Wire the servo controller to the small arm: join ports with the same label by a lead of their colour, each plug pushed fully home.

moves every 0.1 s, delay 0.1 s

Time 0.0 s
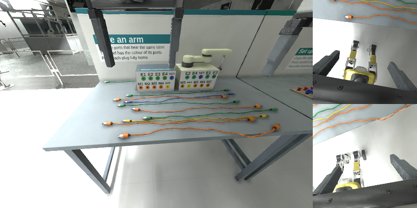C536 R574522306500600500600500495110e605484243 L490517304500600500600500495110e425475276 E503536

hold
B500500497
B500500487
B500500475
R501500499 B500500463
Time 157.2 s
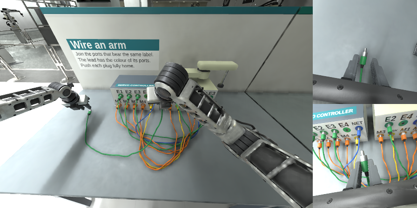C540 R503572338494579562599500511016e562573291 L389612373493589545599500516028e383545279 E503540

hold
L501505500
L500512500
L500517500
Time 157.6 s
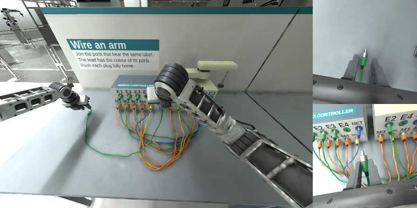C540 R503572338494579562599500511016e562573291 L389613373492589545599500517028e383546279 E503540

L500518501
L500515500
L500511500
L500507500
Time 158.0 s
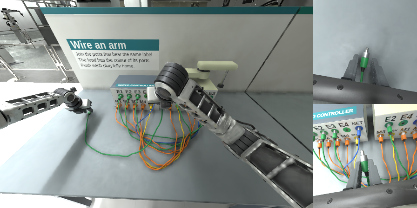C540 R503572338494579562599500511016e562573291 L389620373493589545599500517028e385549280 E503540

L500503500500499500500
L500501500
hold
hold
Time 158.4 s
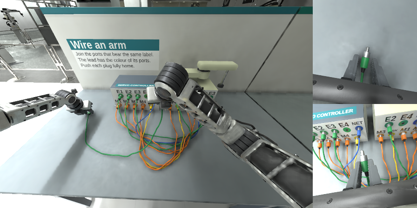C540 R503572338494578562599500511016e562573291 L389622373492589545598500517028e385550281 E503540

L500500500500500500472
hold
hold
hold
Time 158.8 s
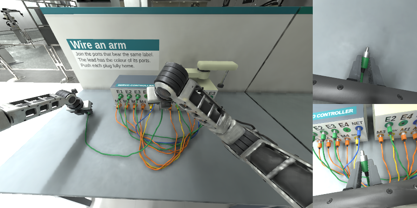C540 R503572338494578562599500511016e562573291 L389622373492589545598500517015e385550281 E503540

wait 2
R504500501 L502491497
R509499501 L504479493
R516499502 L506465488500501500500
R521499503499501500500e519496499 L509456484500502500500
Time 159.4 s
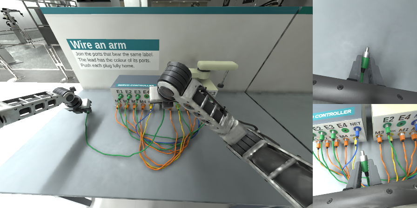C540 R506572339493579562599500511016e563574291 L391616371492589545599500517015e384548279 E503540

R522500503498502500500e523491501 L511452483500503500500
R522500504498502500500e525488501 L513453483500503500500e488481484
R522501504498502500500e526488499 L517454483500503500500
R522501504498502500500e525487498 L523456484499503500500
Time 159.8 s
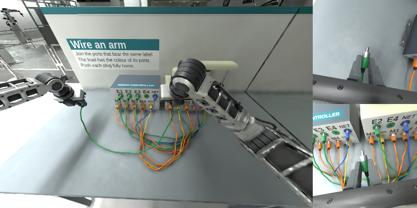C540 R515572340495580560600500508016e573570290 L396595363494589546599500513015e377540271 E503540

R522503505498502500500e524489496 L530461485499503500500
R522504506498502500500e521494494 L537467486500503499500
R521505507498502500500e516498493 L543475489500503499500
R520507508499502500500 L548483492500503500500
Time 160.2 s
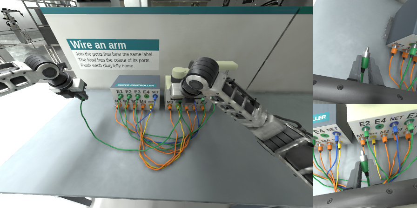C540 R525573342497582558600500505016e583566289 L409579357496589546600500509015e376535269 E503540

R519509509499502500500 L551491494500503500500
R517511510498502500500 L552498496500503500500
R514512512498502500500 L552503498500503500500
R512514513499502500500 L552506499500503500500
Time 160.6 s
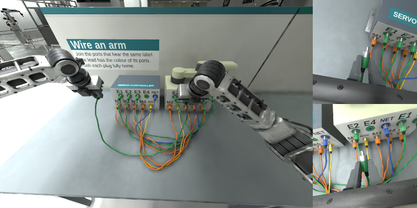C540 R533577347498583556600501502016e588567285 L432577354498589546600500505015e381534277 E503540

R510514514499502499500 L552507499500503499500e525501529
R509514514498502499500 L552507499500503499500e527500528
R507513515498502500500 L552508499500503500500e530500528
R505514516 L552508500500503500500
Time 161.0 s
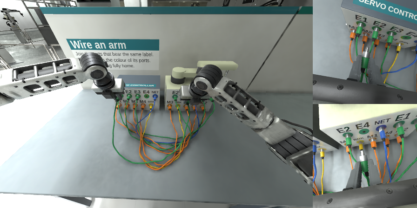C540 R537583353501585553600500499016e589568284 L454579354500589546600500500015e391535289 E503540

R504514517499502500500 L551509502500503500500
R503513517499502500500 L549512505
R502512518499501500500 L541518516500501500500
R501512518 L531522526
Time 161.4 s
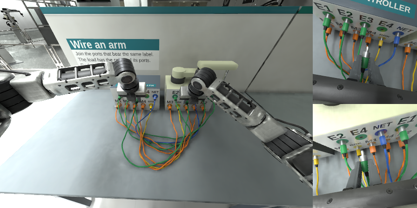C540 R539589360502586552600500496015e587568285 L476584355501589546600500497015e407536301 E503540

R500510515 L517522529501501499500
R500508511 L506519526
R500505508 L500514519
R500503505 L499509513
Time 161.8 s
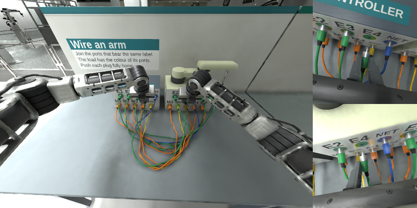C540 R539594366502586551600500497015e584569287 L483593367502589546600500496015e419541305 E503540

R500502503 L499504507
hold
hold
hold
R501499502 L501499503
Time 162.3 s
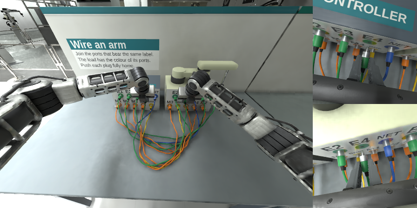C540 R539594367502586552600500497016e583569287 L483595369502589546600500496015e420543306 E503540

R502499504 L501499506e504494502
R502499505 L501499507e505496502
R501500505 L501500505
R500500506 L500501505
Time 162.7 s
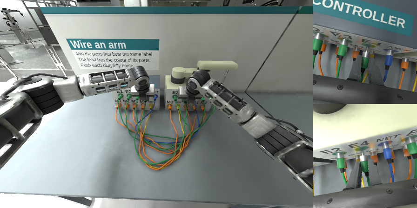C540 R540594369502586552600500497016e583568288 L483594371502588547600500496015e422542306 E503540

R500500506 L500500506
R500500508 L500500508
R500499511 L500500510
R501498511 L500499511
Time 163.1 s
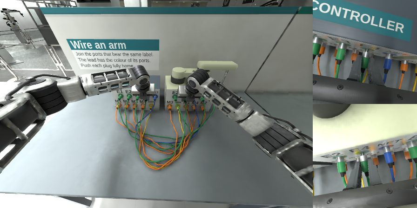C540 R540595372502586551600500497016e581568289 L483595374502589546600500496015e423542307 E503540

R501498511 L500499511
L500499509
L500499509502499500500
hold
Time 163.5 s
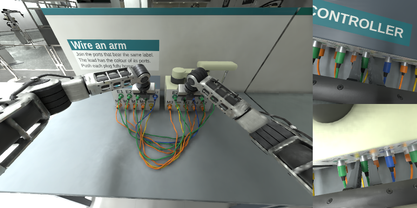C540 R540595374502587550600500496016e580567291 L484595376502589545600500496015e426542308 E503540

hold
R500499505 L500500506
R500500502 L500500503
R500500501501500500500 L500500501501500500500
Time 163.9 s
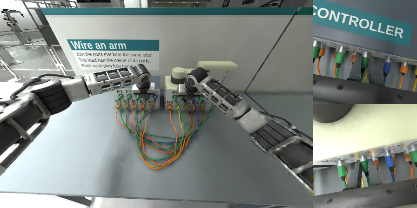C540 R540595374502587550600500496016e580567291 L484595376501589545600500496015e426542308 E503540

R500499500500500500513 L500500500500500500513
hold
hold
hold
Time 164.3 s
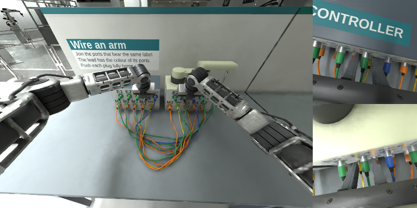C540 R540594373502586550600500496029e580567290 L484595375501589545600500496028e425542307 E503540

hold
hold
R500494493 L499493493
R500486485 L498484484
R502476475 L495474474
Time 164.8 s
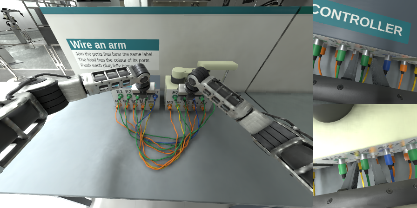C540 R540592371502586550600500496029e581567289 L483593373501589545600500496028e424542307 E503540

R507471468499500500500 L489469466499500500500e475484493
R517472465496500500500 L477472465497500500500e466482488
R527478466494500500500 L465478468495500500500
R535484469493500500500 L457485472494500500500
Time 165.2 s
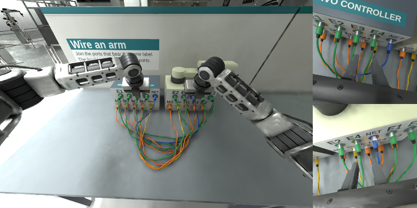C540 R545580357502588548600500496029e588565287 L476580359502590543600500496028e413535304 E503540

R540489472493500500500e533490479 L453489475495500500500
R543491473493500500500e537483476 L451492477495500500500
R544492473493500501500e538478473 L451492477494500500500
R543492474493501501500e534480472 L451492477494500501500
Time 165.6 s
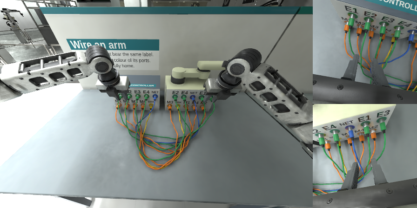C540 R562576345502592539600500497029e602561278 L455576348502593537600500496028e395533293 E503540

R542492474494501500500 L451492477495500501500
R542492474494500500500 L451492477495500500500
R541492474493500500500 L453492478495500500500
R534493479494500500500 L462493482496500501500
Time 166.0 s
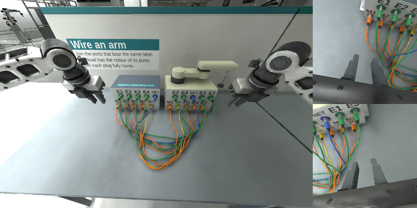C540 R580572333501595531600500496029e615554265 L434572338502596530600500496028e381532278 E503540

R524496485496500500500 L473495487497500501500
R513498493 L486498493
L496500498499500500500
hold
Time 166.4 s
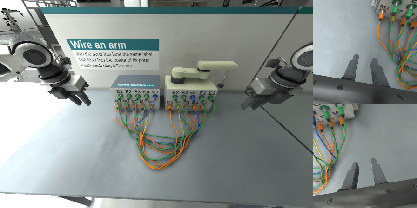C540 R589571327501597526600500496029e620550257 L424571334501596526600500496028e375532268 E503540

hold
hold
hold
hold
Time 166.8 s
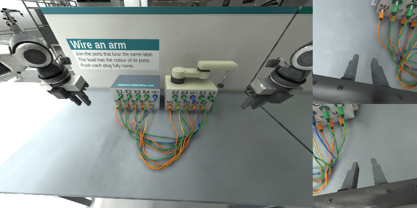C540 R589571328501597526600500496029e620550257 L424571334501597526600500496028e375532268 E503540

hold
hold
hold
hold
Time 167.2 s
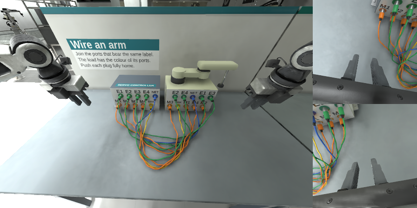C540 R589571328501597526600500496029e620550257 L424571334501597526600500496028e375532268 E503540

done
